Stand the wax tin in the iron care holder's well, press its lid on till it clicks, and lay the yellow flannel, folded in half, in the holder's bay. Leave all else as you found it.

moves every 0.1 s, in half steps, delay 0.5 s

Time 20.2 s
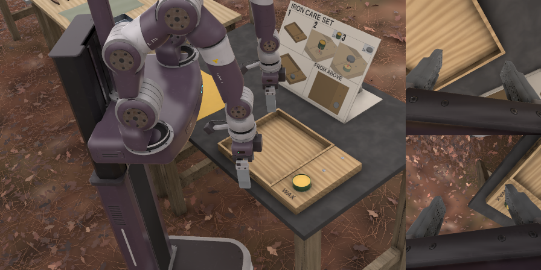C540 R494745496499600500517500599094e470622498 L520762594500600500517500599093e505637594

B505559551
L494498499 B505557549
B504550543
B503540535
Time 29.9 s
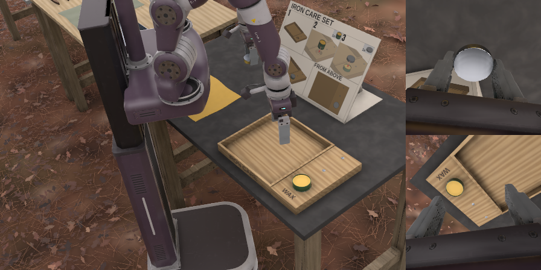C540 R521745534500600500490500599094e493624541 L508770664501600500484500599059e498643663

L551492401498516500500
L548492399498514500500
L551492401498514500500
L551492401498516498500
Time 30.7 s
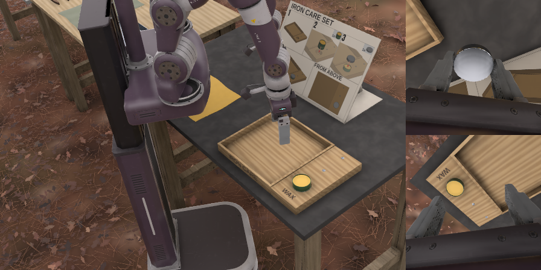C540 R521745534500600500490500599094e493623541 L529767623500600501506499600059e504644630

L547492407498514498500
L539494424498512498500
R498498502 L529494443498510498500
L515496468
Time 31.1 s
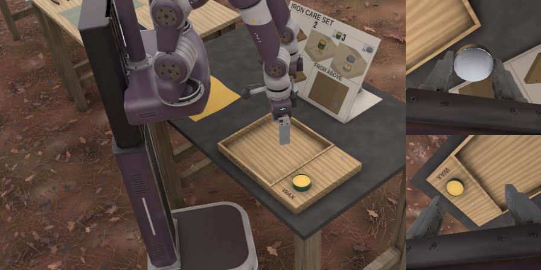C540 R521745534500600500490500599094e493623541 L539765605500600501516499599059e505648618

hold
L500496500
hold
hold
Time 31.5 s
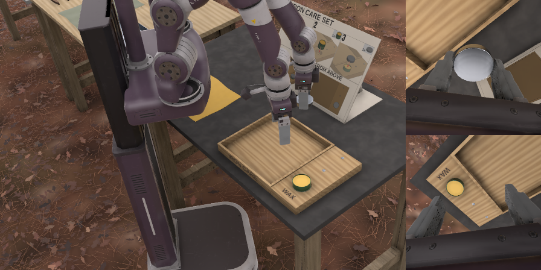C540 R521745534500600500490500599094e493623541 L548764589500600501525499597059e506654610

hold
hold
R496496502 L498500504
hold
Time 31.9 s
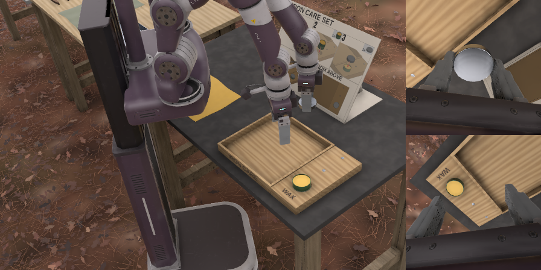C540 R521745534500600500490500599094e493623541 L548764587500600500525500597059e506655609

hold
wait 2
B498494500
B496483499
B492471499
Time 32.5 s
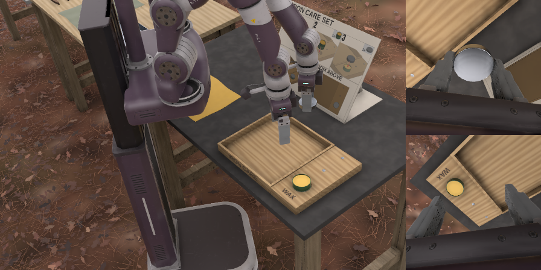C540 R521744534500600500490500599094e492623541 L548764588500600500525500597059e507655609

B489460498
B487451498
B485444498
B484439498
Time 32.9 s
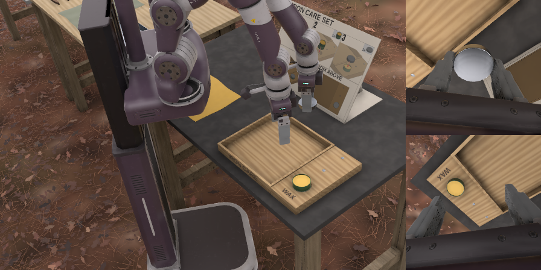C540 R520744531500600499490501599094e492623538 L548764584500600499526500597059e506655606

B484438497
R498498502 B484439497
B484442498
B486447498
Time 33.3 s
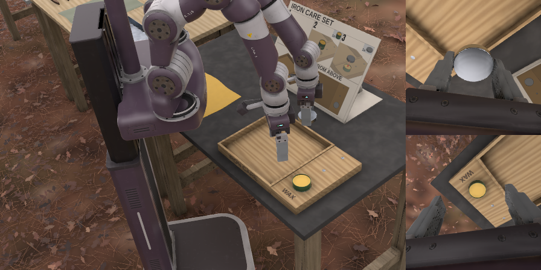C540 R516744507500600500491500600094e488623517 L544764560500600500526500597059e503655585

B488455498
B491465498
B494477499
B497489500
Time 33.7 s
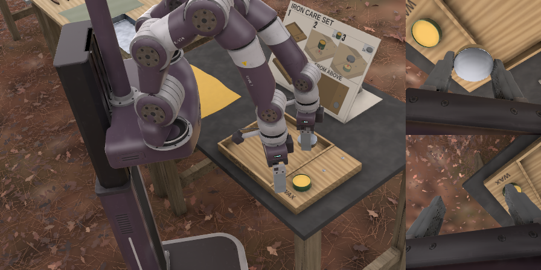C540 R512744483500600500491500600094e484623490 L540764536500600500527500596059e499655559

hold
hold
hold
hold
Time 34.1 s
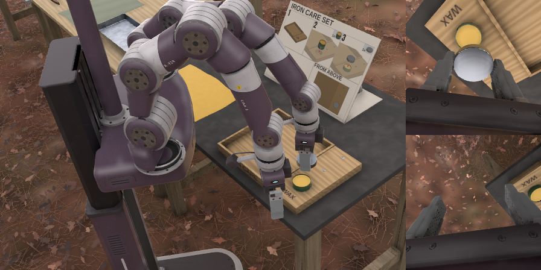C540 R509744466500600501492499600094e481623475 L537764519500600501527499596059e496655543

hold
hold
hold
hold
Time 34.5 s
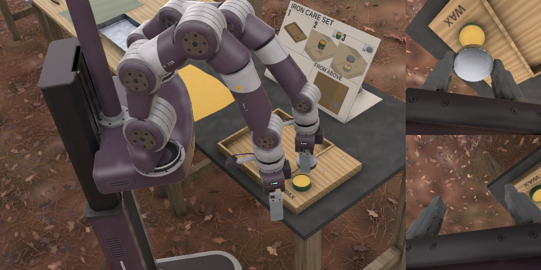C540 R509744467500600500491500600094e480623474 L538764520500600500527500596059e496655542

L488528503
L480556504
L480562504
L484552504
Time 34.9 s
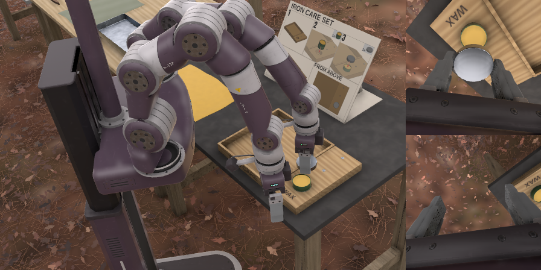C540 R509744466500600500492500600094e480623474 L537764519500600500527500596059e496655542

L488540503
L492532503
L498524502
L498522502
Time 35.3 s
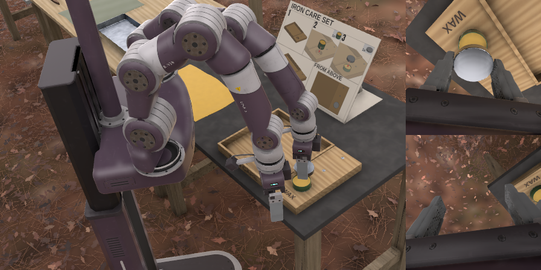C540 R509744466500600500492500600094e480623474 L535773520500600500527500596059e497661540

L498522502
L498520502
L496514502
hold
